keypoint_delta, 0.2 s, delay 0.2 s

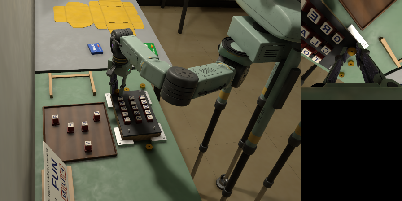R -28 817 1037, 0 100 0, -90 0 45, 23. Base. Camera 879, 9 63 77, 99 -14 0

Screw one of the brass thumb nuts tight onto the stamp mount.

R499500500469500485531500514 B500500500
